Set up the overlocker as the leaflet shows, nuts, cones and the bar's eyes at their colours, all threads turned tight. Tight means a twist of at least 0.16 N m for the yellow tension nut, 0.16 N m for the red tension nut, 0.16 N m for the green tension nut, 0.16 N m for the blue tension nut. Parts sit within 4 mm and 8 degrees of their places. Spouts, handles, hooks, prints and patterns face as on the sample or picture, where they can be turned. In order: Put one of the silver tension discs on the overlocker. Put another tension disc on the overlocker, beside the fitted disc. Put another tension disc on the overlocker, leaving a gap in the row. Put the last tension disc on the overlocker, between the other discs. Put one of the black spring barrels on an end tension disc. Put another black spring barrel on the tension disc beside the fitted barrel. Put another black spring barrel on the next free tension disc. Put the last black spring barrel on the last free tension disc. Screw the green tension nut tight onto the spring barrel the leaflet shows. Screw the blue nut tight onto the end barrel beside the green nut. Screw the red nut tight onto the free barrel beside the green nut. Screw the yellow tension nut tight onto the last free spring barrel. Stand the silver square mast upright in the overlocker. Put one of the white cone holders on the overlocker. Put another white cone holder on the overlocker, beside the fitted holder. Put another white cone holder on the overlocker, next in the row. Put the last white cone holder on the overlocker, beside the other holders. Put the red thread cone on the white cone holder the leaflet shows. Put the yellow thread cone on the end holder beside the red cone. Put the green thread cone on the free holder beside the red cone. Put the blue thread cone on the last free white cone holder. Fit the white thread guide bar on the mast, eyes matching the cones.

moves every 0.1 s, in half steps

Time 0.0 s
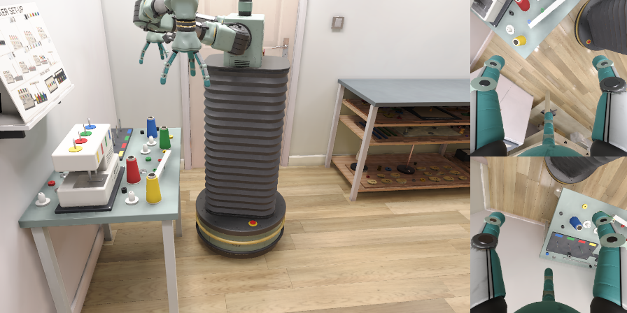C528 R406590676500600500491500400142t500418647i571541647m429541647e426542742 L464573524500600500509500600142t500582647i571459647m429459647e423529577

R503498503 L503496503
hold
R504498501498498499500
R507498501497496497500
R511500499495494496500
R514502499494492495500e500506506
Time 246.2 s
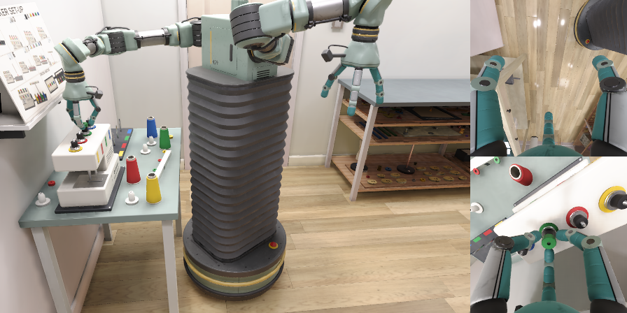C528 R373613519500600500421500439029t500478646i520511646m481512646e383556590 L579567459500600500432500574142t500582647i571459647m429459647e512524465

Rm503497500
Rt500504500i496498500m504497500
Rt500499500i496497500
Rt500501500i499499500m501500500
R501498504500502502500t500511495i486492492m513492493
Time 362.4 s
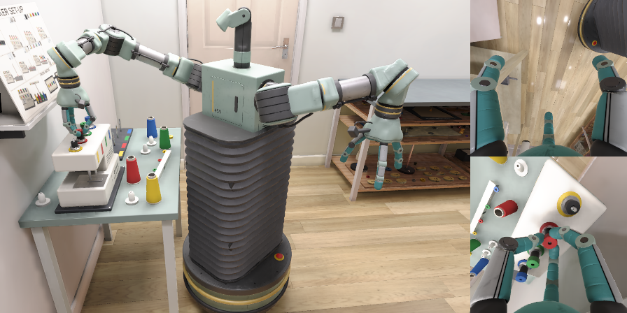C528 R375614505500600500400500492017t500485645i519499645m494515645e386552574 L596608442500600500425500566142t500582647i571459647m429459647e528564441

R500494500500584502500t501525485i457497472m519467475
R500494500500562502500t501525485i457498472m519466475e502500492
R500498502500478500500t501525484i456499471m519465474e500504494
Rt502525484i456500471m518464474
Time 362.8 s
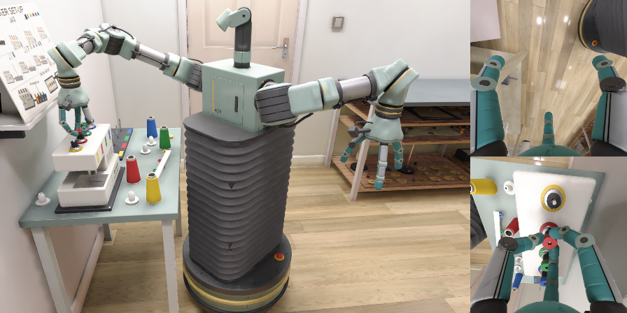C528 R375614504500600500404500528017t500485645i519499645m494515645e386551574 L596608442500600500425500566142t500582647i571459647m429459647e528564441

Rt502525484i455501471m518463473
Rt502526484m519463473
Rt502526484i456499470
Rt501514493i474496486m515479487
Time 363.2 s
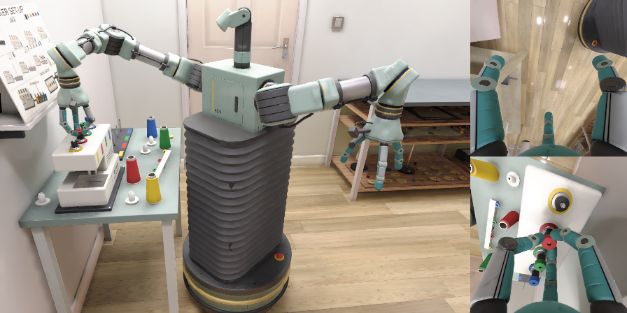C528 R375614504500600500400500509017t500484645i517502646m490513646e386551574 L596608442500600500425500566142t500582647i571459647m429459647e528564441

Rt500499500i500499500m501500500
Rt500498500i501500500m499501500
Rt500498500i502502500m498501500
Rt500497500i501503500m496501500
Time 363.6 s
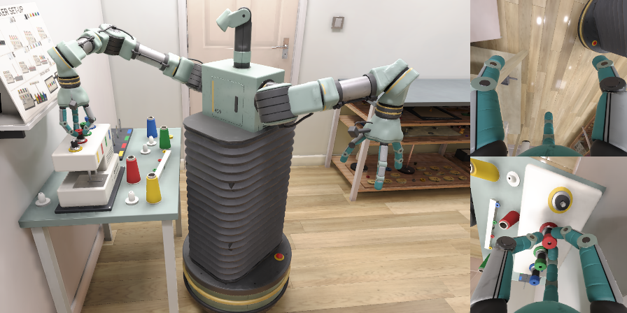C528 R375614504500600500400500510022t500481645i521502646m490515646e386551574 L596608442500600500425500566142t500582647i571459647m429459647e528564441

Rt500494500i503506500m491501500
Rt500493501i504507501m490499501
Rt500496501i502510501m492498501
Ri500506501m495498501
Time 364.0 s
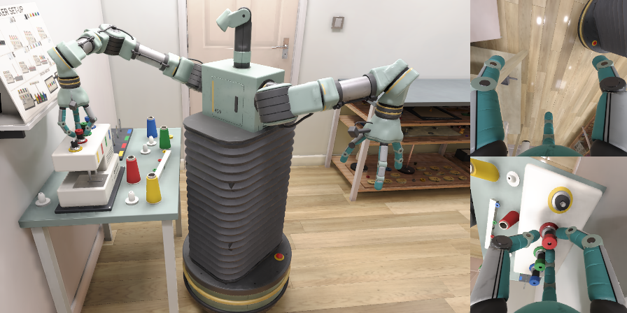C528 R375614504500600500400500510033t500475646i523510647m480514646e386551574 L596608442500600500425500566142t500582647i571459647m429459647e528564441

Ri499504500
Ri499501500
Rm499499500
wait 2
R500480502t500498500i500501500m499500500
R504460504m499501500
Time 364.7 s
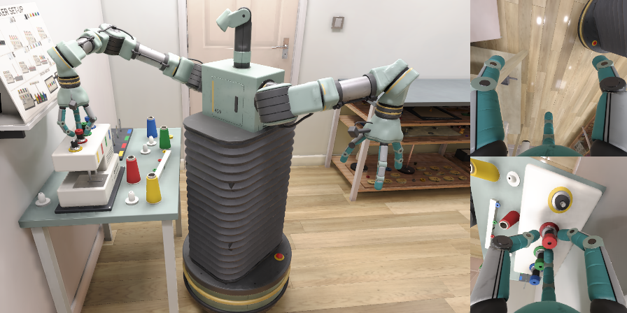C528 R375613504500600500400500510035t500475646i522513647m478513647e386551574 L596608442500600500425500566142t500582647i571459647m429459647e528564441

R518444512
R537444521498500500500
R549458533
R551474539
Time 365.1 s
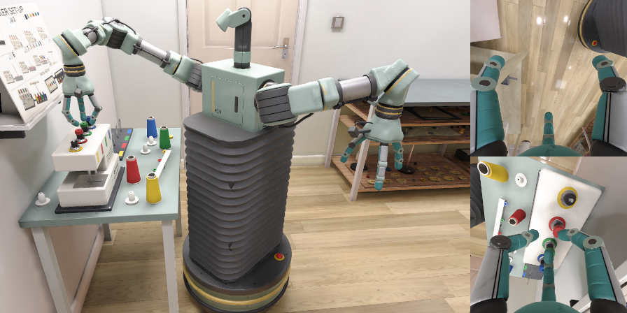C528 R381605507500600499400500510036t500473646i522513647m478513647e388546577 L596608442500600500425500566142t500582647i571459647m429459647e528564441

R537488531
hold
R506498508502500498500
hold
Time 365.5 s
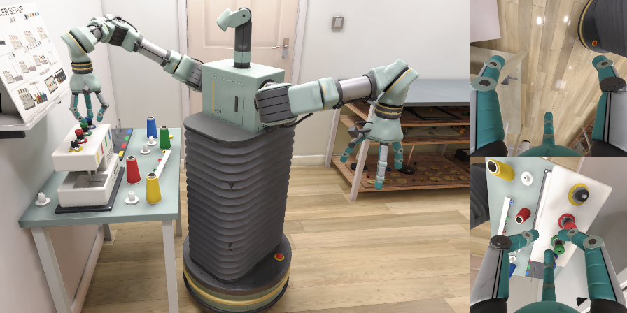C528 R384604510500600500400500510036t500473646i522513647m477513647e389544581 L596608442500600500425500566142t500582647i571459647m429459647e528564441

R500498502
hold
hold
R500496502 L500494504
R500486502e500490494 L500486502e496492500
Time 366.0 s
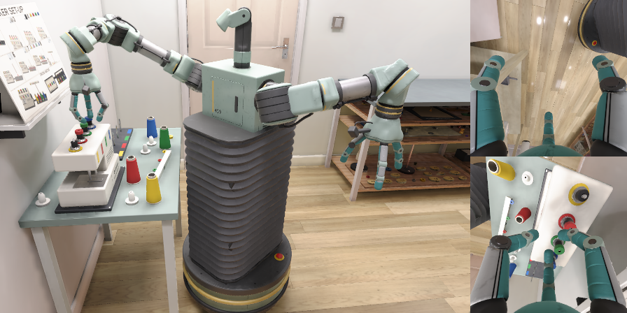C528 R384604510501600500400501510036t500473646i522513647m477513647e389544581 L596608442500600500425500566142t500582647i571459647m429459647e528564441

R500474502e500476494 L500472502e496478500
R502456504e500460496 L500456502e496462500
R502444504e502450496 L500444504e496450500
R502432504e504444496 L500432504e496440502
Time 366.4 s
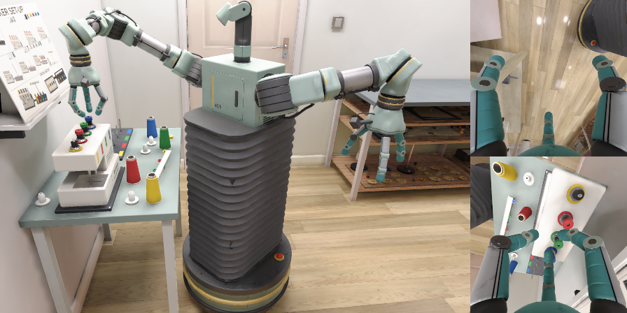C528 R384597510501600500400501510036t500473646i522513647m477513647e389538581 L596601442500600500425500566142t500582647i571459647m429459647e528559441

R500434502e502444494 L500434502e496442502
R500436502e502444494 L500434502e496442502
R500442502e500446494 L500440502e496446500
R500442502e500446494 L500442502e496448500
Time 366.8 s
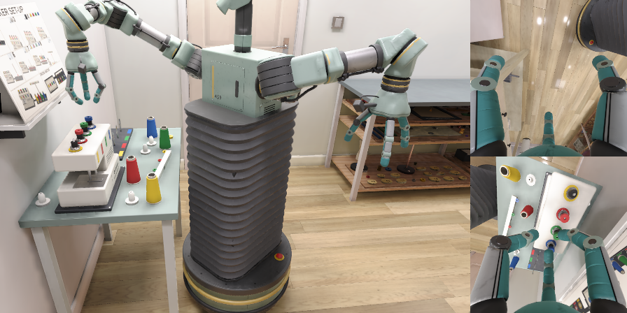C528 R384587510501600500400501510036t500473646i522513647m477513647e389528581 L596590442500600500425500566142t500582647i571459647m429459647e528548441

R500442504e500448494 L500442502e496448500
R500446504e498450496 L502446504e496452500
R500446504e498450496 L502446504e496452498
R500444502e498448494 L502444504e496450498
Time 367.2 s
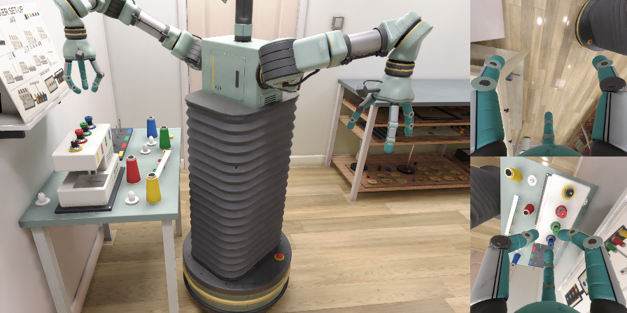C528 R384578510501600500400501510036t500473646i522513647m477513647e389519581 L596581442500600500425500566142t500582647i571459647m429459647e528539441

R500442502e498446494 L500442502e494448500
R500440502e500446494 L500440502e494446500
R500442504e500446494 L500442502e494448500
R502444504e500448494 L500442502e494448500
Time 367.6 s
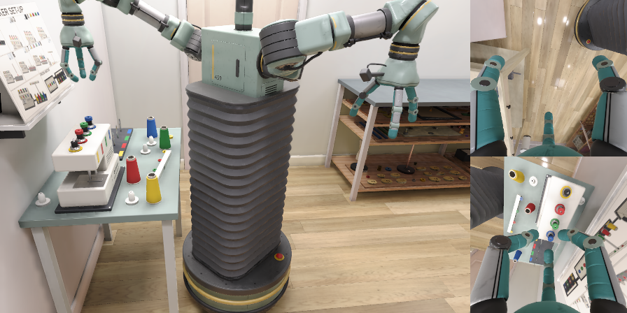C528 R384569510501600500400501510036t500473646i522513647m477513647e389510581 L596572442500600500425500566142t500582647i571459647m429459647e528530441

R502450504e498452494 L500448504e494454498
R502462502e496460494 L500460504e494464496
R500476502 L500476504
hold
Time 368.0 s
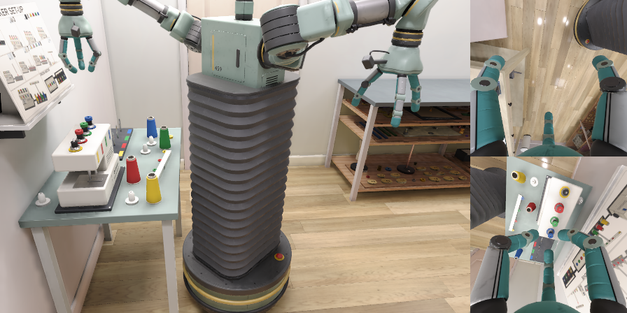C528 R384563510501600500400501510036t500473646i522513647m477513647e389503581 L596566442500600500425500566142t500582647i571459647m429459647e528523441

R500496504
hold
hold
hold
B500500497
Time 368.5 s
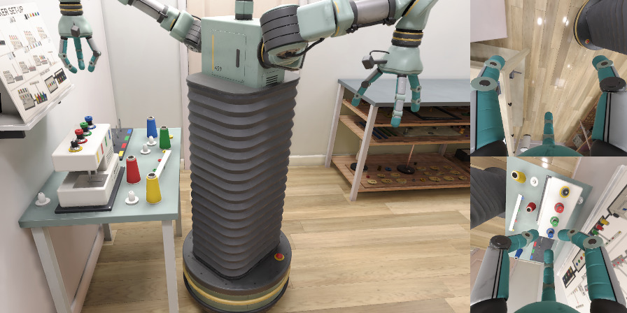C528 R384563510501600500400501510036t500473646i522513647m477513647e389502581 L596566442500600500425500566142t500582647i571459647m429459647e528523441

B502502487
B504505470
B507509452
B509511439
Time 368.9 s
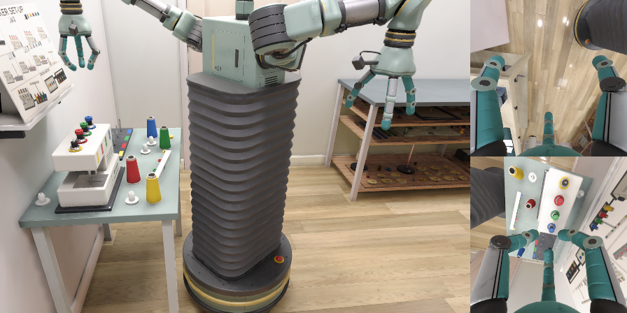C528 R380563518501600500401501517036t500473646i522513647m477513647e390502588 L586566435500600500430500571142t500582647i571459647m429459647e519523438

B511512431
B511512429
B510512431
B509510440
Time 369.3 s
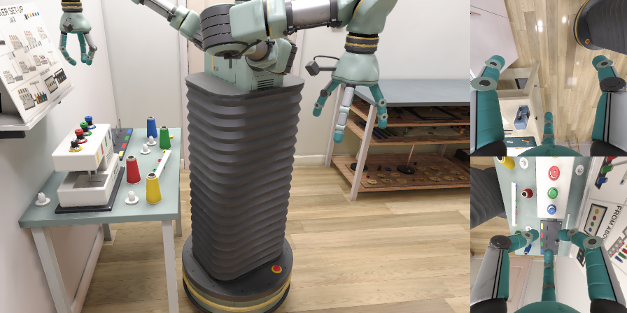C528 R373563537501600500407501536036t500473646i522513647m477513647e397502605 L559566416500600501445500584142t500582647i571459647m429459647e494523433

B507508453
B504505471
hold
hold
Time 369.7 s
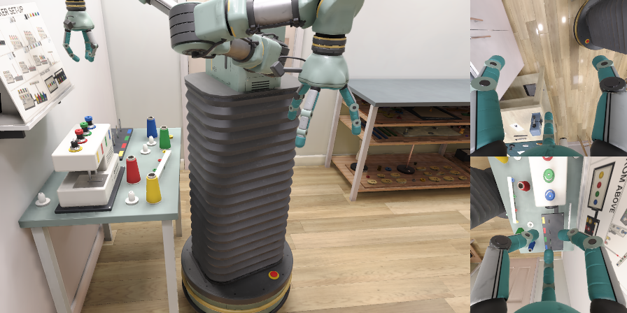C528 R371563548501600500411501545036t500473646i522513647m477513647e401502613 L544566409500600501454500589142t500582647i571459647m429459647e481523432

L503496503
hold
hold
R508514514500490500500
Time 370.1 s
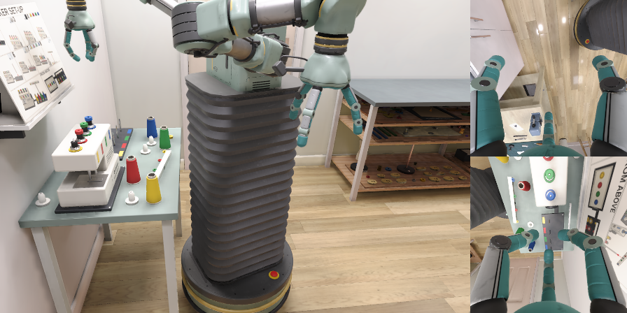C528 R372563548501600500410501544036t500473646i522513647m477513647e401502612 L545566410500600500453500588142t500582647i571459647m429459647e482523432

R519534531500480500500 L501498502
R537562558500464500500
R550584579498452501500
R559600592497442499500
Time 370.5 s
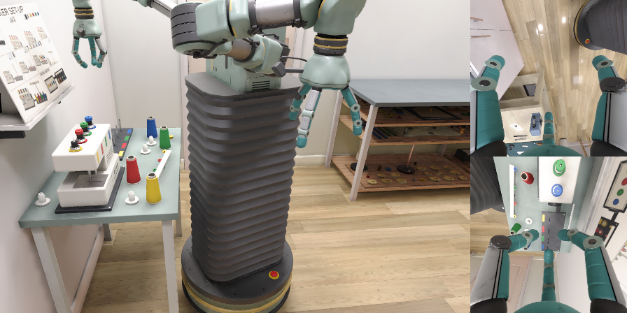C528 R376571555500600500404500529036t500473646i522513647m477513647e400508622 L545566409500600501453500588142t500582647i571459647m429459647e482523432

R561610596497438499500
R562612598499436498500
R562612598499434498500
R563610597499434498500
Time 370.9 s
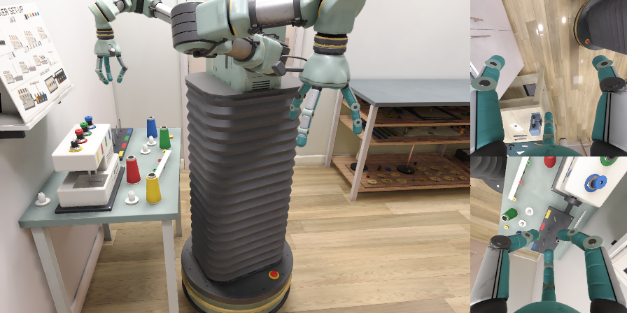C528 R386590571501600499400501494036t500473646i522513647m477513647e400522639 L545566410500600500453500588142t500582647i571459647m429459647e482523432

R563610597497434499500
R563610597497436497500
R562610600498436496500
R563610602498436496500
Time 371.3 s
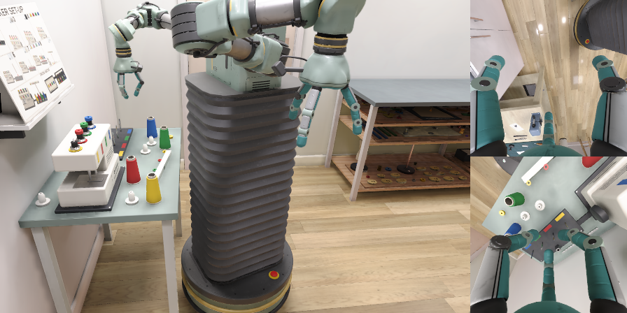C528 R396608586502600498409502458036t500473646i522513647m477513647e406538656 L545566410500600500453500588142t500582647i571459647m429459647e482523432

R561610602497434497500
R561608602497434497500
R561606602497434497500
R563606602497434497500
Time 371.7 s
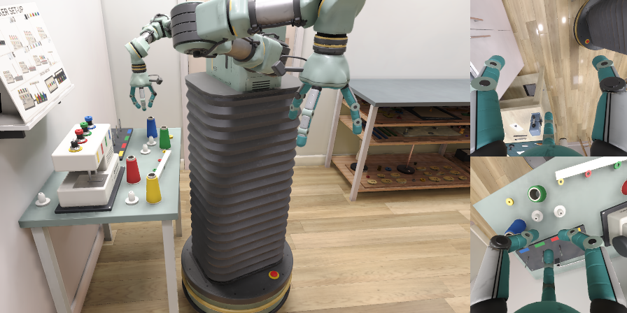C528 R405627603505600498431502428036t500473646i522513647m477513647e418550670 L545566410500600500453500588142t500582647i571459647m429459647e482523432

R562604600496434500500
R561600592496438502500
R557592582498444505500
R553590571500448506500
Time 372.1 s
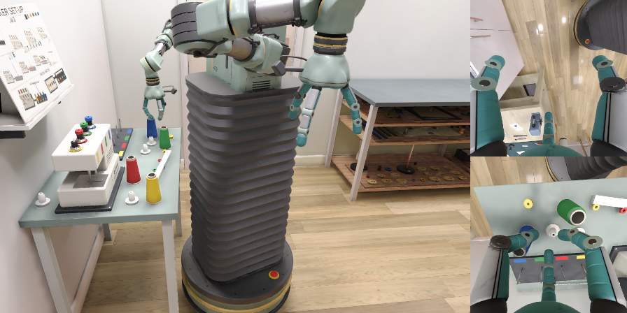C528 R415644618505600498460500408036t500473646i522513647m477513647e431554680 L545566410500600500453500588142t500582647i571459647m429459647e482523432

R550592564501452508500
R545594557503454507500
R538592549503458507500
R524580538502466506500
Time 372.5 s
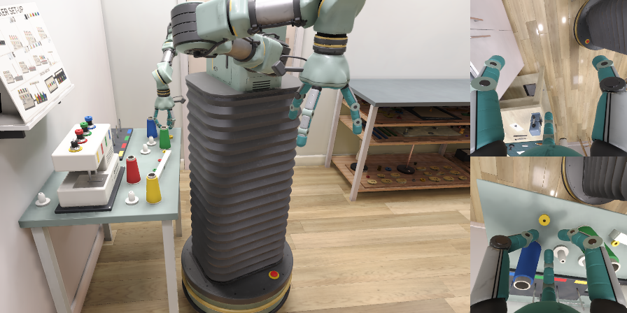C528 R422659628502600500486500401036t500473646i522513647m477513647e433555681 L545566410500600500453500588142t500582647i571459647m429459647e482523432

R514562524500478504500
R507536512499488503500 L503498501
R504516505
hold
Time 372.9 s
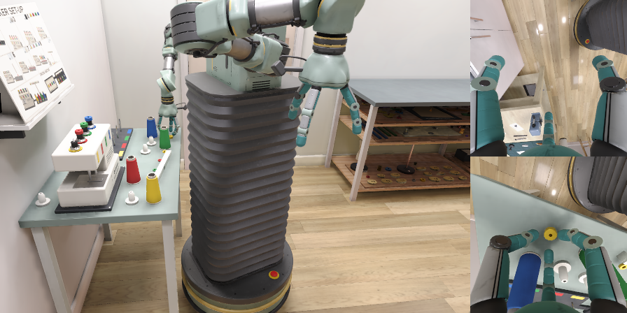C528 R424668631500600500496500400036t500473646i522513647m477513647e430557679 L545566410500600500453500588142t500582647i571459647m429459647e482523432

hold
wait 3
R499498498
hold
hold
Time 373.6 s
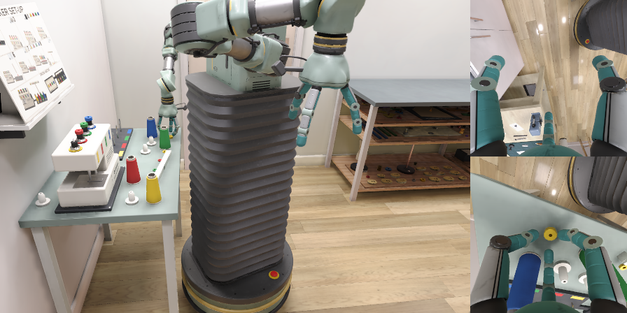C528 R424668631500600500496500400036t500473646i522513647m477513647e430557679 L545566410500600500453500588142t500582647i571459647m429459647e482523432

hold
R506506498
R509516496
R511524495
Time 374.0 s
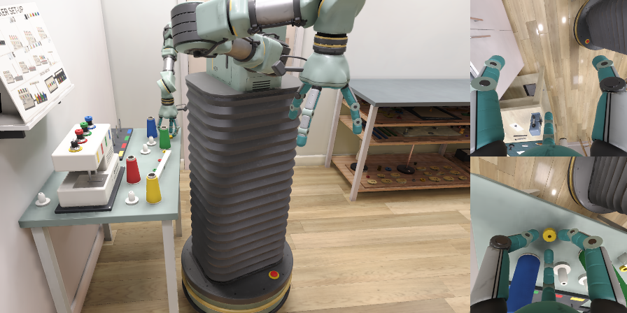C528 R424669631500600500496500400036t500473646i522513647m477513647e429558678 L545566410500600500453500588142t500582647i571459647m429459647e482523432

R509526496
R506518500
R503510501
hold
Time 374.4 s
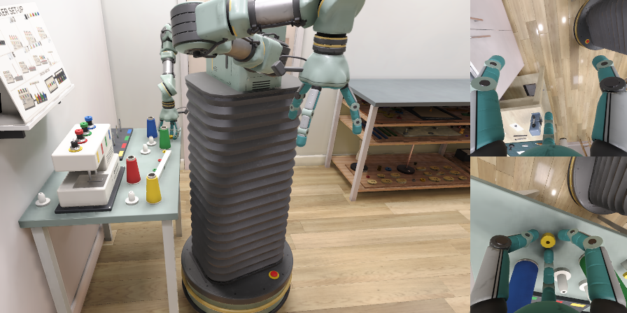C528 R425673630500600500496500400036t500473646i522513647m477513647e426560676 L545566410500600500453500588142t500582647i571459647m429459647e482523432

hold
hold
Rt500504500i496497500m504498500
Rt500505500i495497500m504497500
Rm504497500
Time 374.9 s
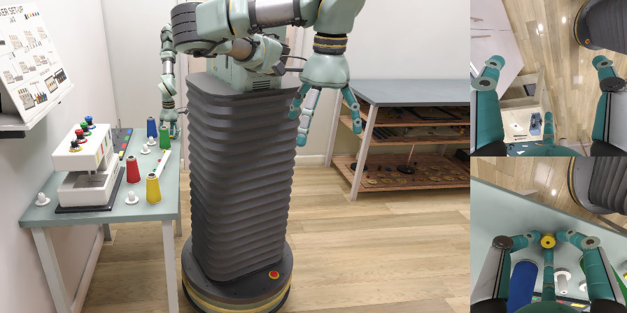C528 R425673630500600500496500400029t500477646i519511647m480512647e426560676 L545566410500600500453500588142t500582647i571459647m429459647e482523432

Rt500505500i495497500m505497500
Rt500505500i495497500m505497500
Ri495497500m505497500
Rt500499500i499499500m505497500
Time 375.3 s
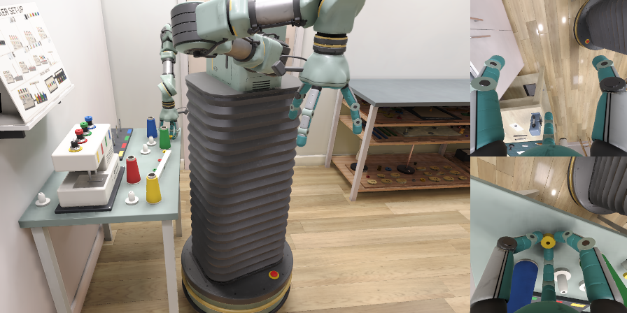C528 R425673630500600500496500400021t500480647i516509648m484509647e426560676 L545566410500600500453500588142t500582647i571459647m429459647e482523432

Rt500503498i495497497m505497497
Rt500509496i488493493m511494494
Rt500513494i484491491m514492491
Rt500510496i488493494m511494494
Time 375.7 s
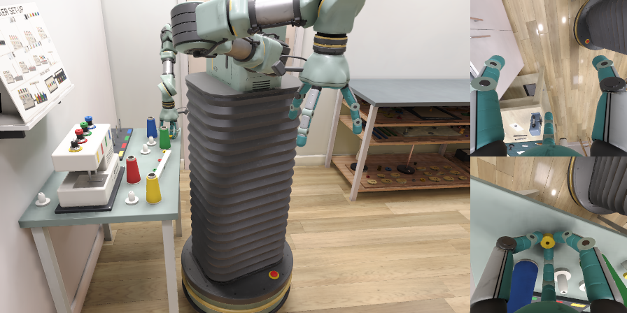C528 R425673630500600500496500400019t500481646i515508646m486508646e426560676 L545566410500600500453500588142t500582647i571459647m429459647e482523432

hold
Rm510494495
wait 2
R499478498500498500500
R497454493499492498500
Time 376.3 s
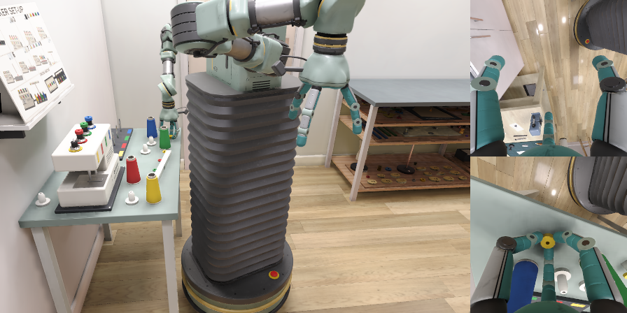C528 R425672630500600500496500400019t500481646i515508647m486509646e426560676 L545566410500600500453500588142t500582647i571459647m429459647e482523432

R485420478501480497500
R473400461500466496500m509493495
R461390440498458494500
R455392428497454493500t500511496i487492493m511492494
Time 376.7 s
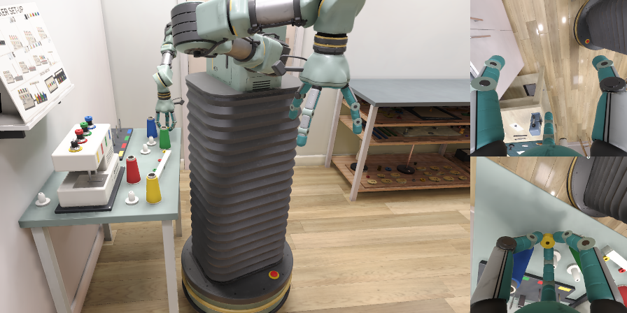C528 R421658625502600500511500401019t500481646i515508647m486508646e431556679 L545566410500600500453500588142t500582647i571459647m429459647e482523432

R456406425498458494500t500512495i485491492m513491493
R461422425498464494500t500514494i484490491m514490491
R466436421498468496500e441502457
R467442414497468499500t500510496i489493494m509493495e432506446
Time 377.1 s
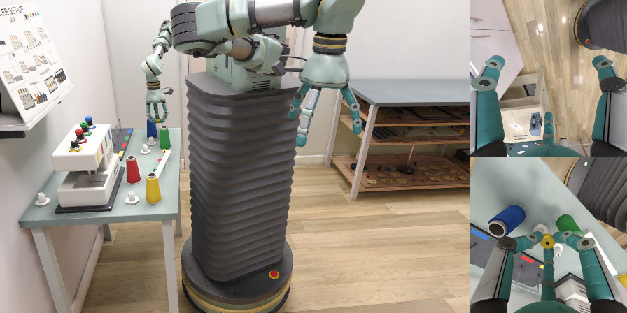C528 R414644613505600499532497405018t500481646i515508646m486508646e424555675 L545566410500600500453500588142t500582647i571459647m429459647e481523432

R469442398498466501500
R468442384498464505500
R467440373498462505500
R466442369498460505500
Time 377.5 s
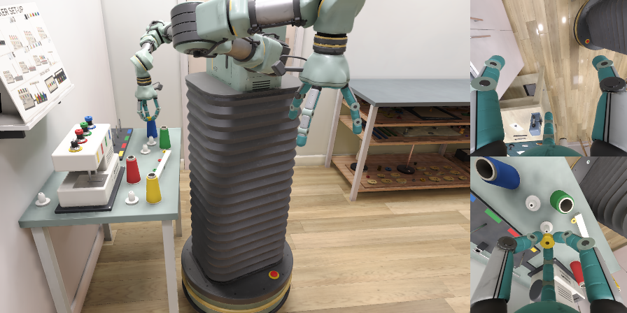C528 R409635595504600499551497414019t500481647i515508646m485508646e410555662 L545566410500600500453500588142t500582647i571459647m429459647e482523432

R467444367500460504500
R468446368500460504500
R467446367500462504500
R467446367499462503500
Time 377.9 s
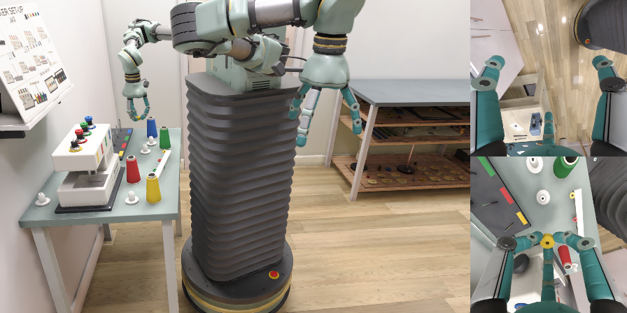C528 R403627573502600500569499428019t500481647i515508646m485508646e396552642 L545566410500600500453500588142t500582647i571459647m429459647e482523432

R467446367499462503500
R468446368499460503500
R468448368499460503500
R469450370499462503500
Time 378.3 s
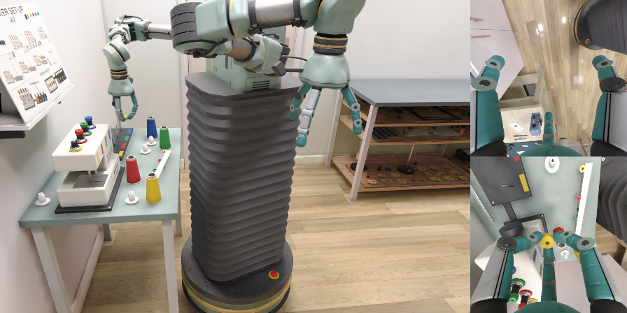C528 R397618551501600500583499445019t500481647i515508646m485508646e389547620 L545566410500600500453500588142t500582647i571459647m429459647e482523432

R466450369499462503500
R464452370499462503500
R463452368501460502500
R462456371501460502500
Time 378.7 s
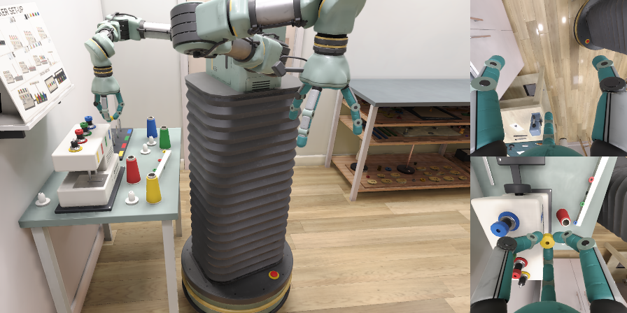C528 R391611529500600500593500464019t500481647i515508646m485508646e387543599 L545566410500600500453500588142t500582647i571459647m429459647e482523432

R462460371500460500500i490492495
R461466373498460501500t500511495i489492494m510493494
R459472374498460501500t500512494i488491493m512492493
R456480376498458501500t500514493i486490491m514491492
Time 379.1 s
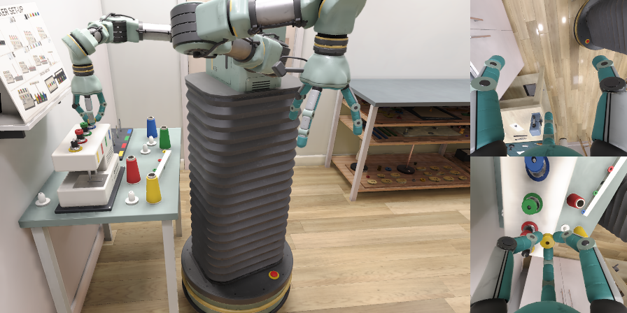C528 R384605507500600501599500487019t500481646i515508647m485508646e391543578 L545566409500600500453500588142t500582647i571459647m429459647e482523432

R456494388498458501500i485490491
R464510407498460501500m514490492
R476522441498470501500
R487526469499482503500
